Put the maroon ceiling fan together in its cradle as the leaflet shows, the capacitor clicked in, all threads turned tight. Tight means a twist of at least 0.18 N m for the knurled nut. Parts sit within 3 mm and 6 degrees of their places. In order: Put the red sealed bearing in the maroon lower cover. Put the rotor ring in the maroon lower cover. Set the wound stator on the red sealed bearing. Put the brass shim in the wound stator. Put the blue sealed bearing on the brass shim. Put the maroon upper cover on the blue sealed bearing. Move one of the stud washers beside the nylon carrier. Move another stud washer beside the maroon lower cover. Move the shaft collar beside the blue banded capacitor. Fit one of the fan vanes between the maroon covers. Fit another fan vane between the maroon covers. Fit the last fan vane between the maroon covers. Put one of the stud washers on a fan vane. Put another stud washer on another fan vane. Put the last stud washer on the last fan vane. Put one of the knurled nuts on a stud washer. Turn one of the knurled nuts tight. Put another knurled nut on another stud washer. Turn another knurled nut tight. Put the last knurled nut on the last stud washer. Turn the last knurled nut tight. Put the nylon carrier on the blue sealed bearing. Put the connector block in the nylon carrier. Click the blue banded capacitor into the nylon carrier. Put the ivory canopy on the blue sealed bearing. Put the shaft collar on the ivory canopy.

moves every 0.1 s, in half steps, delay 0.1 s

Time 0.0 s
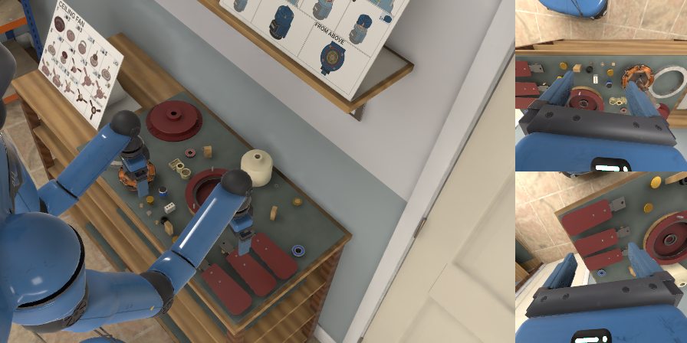C551 R505820447500600500447500585094e461773381 L433820491500600500447500585094e381786436

hold
B502502502
B508509507
B515517514
L500504508 B521525520
B526531525
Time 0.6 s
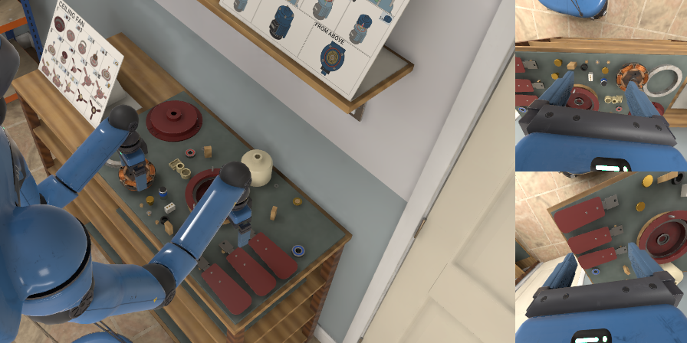C551 R503819459500600501444499583094e462773393 L430819500500600501444499583094e380786444

B529535527
B530536529
B529536528
B526532526
B521526522
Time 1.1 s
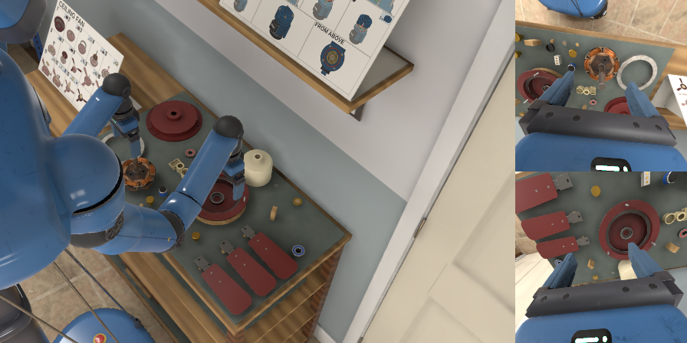C551 R496820497500600500436500577094e463773425 L420820531500600500436500576094e376786468

B516519516
B510512509
hold
hold
hold
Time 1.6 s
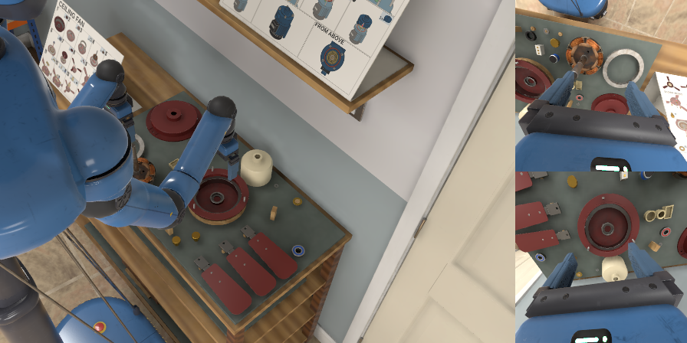C551 R493820508500600500433500574094e462773435 L415820538500600500433500574094e374786474

hold
hold
hold
hold
hold
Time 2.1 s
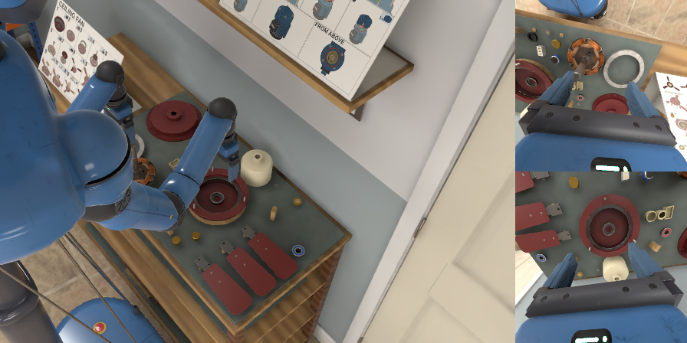C551 R493820508500600500433500574094e462773434 L415820538500600500433500574094e374786474

hold
hold
R512510490499510502500 L507500502503486497500
R526524482495524505500 L517506510505472496500
R542542472494540508500 L529514515501454498500
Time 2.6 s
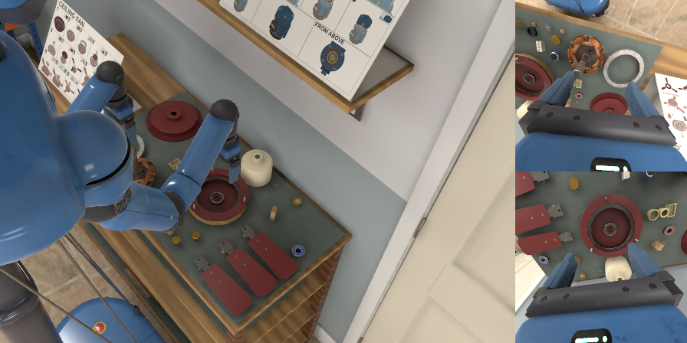C551 R497824504497600498443500582094e464773434 L418821539501600502423500563094e374786474

R558554461493554512500 L538520516495436497460
R564560455494560514500 L542526515487430499460
R565560457496562516500 L541532513483430499460
R565560457498562515500 L541532513481430497463
R563558457500560515500 L539532514481430497500
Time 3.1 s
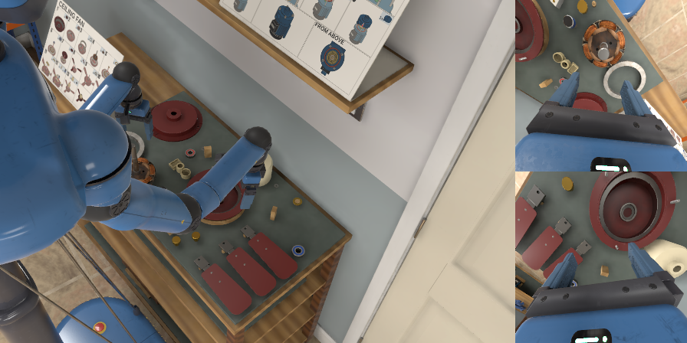C551 R513839494483598499492500600094e475771431 L428828543504600491400505508062e381785484

R561558460502560514500 L542532515480430495500
R560556462502558514500 L544532515481430493500
R548544470503544512500 L544532517483430492500
R532528481504530507500 L544532517483430492500
R516514489501516502500 L545530519485430490500
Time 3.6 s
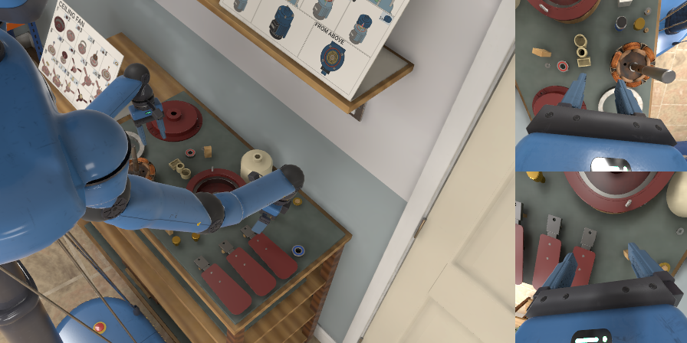C551 R527852485472595511538500593094e487766429 L441838547519596481418505444054e385783492

R505502496 L545532519486428487500
L543532521488428487500
L543532521490428486500
L544530523494430485500
L544532525496430485500
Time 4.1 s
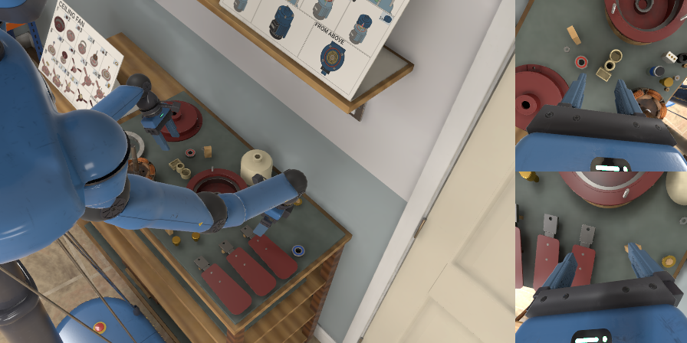C551 R527853484473596511540500592094e488765429 L453847553541591490472503404054e386783492

L544532525496428485500
L542532525498428486500
L541532526503428487500
L536532525504432486500
L526530518504450491500
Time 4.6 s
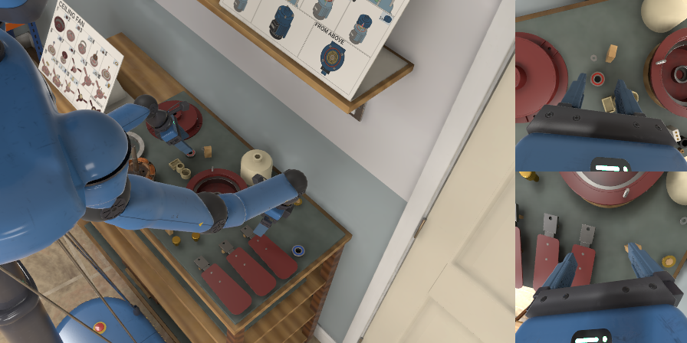C551 R528853484473596511539500592094e488765429 L465856560549584521539500408054e387783489

L518526512503468495500
L510514506503484497500
L502504501
hold
L498498499500500500500
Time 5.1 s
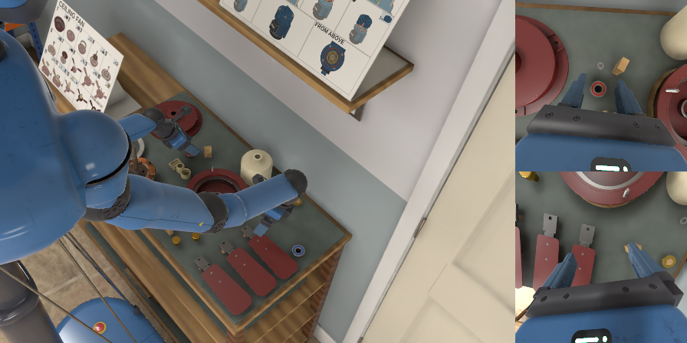C551 R528853484473596511539500592094e488765429 L467860562548583529552500415054e389783489

hold
L500502500
L500508500
L498516501
L498522501
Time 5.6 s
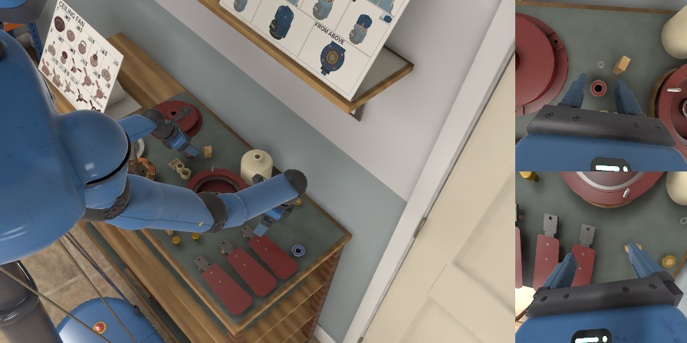C551 R528853484473596511539500592094e488765429 L467862562548583529552500415054e389783490

L498522501500498500500
L500516500
L500512500
hold
hold
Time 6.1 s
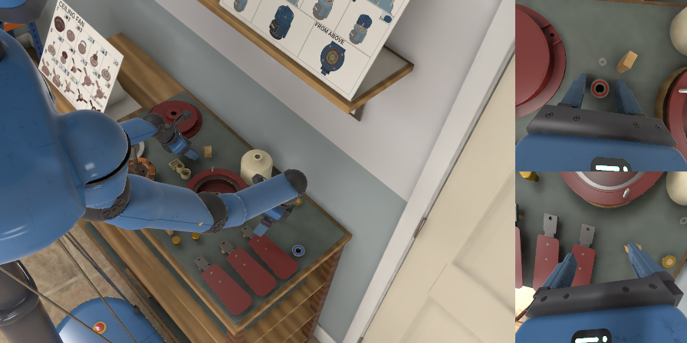C551 R528853484473596511539500592094e488765429 L467866562547583530553500415054e391782492

L499498498500500500460
L499500498500500500460
L500500500500500500460
L500498500500500500460
L500498500500500500466
hold
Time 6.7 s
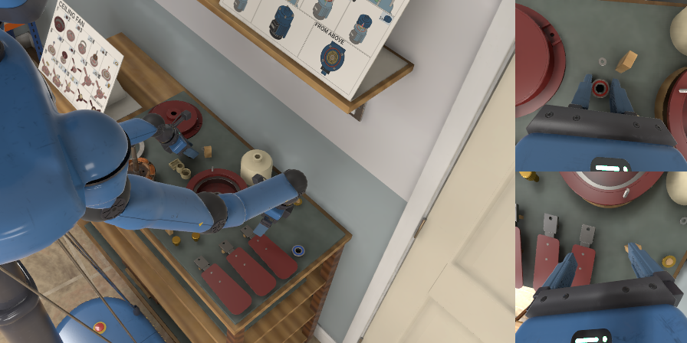C551 R528853484473596511539500592094e488765429 L467866562547583530553500415034e390782491

hold
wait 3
L501484496500502500500
L506466486500506500500
L519456464500516500500
L533452439500524500500
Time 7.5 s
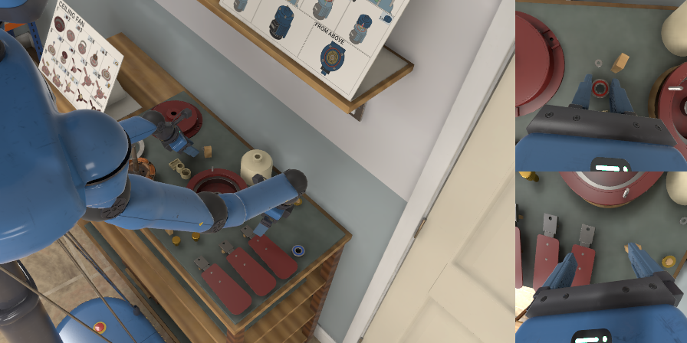C551 R528853484473596511539500592094e488765429 L469860558549583527548500412034e388783488

L541450424500532500500
L545452417500536500500
L546460412499536498500
L547468414499536498500
L545492415498536501500
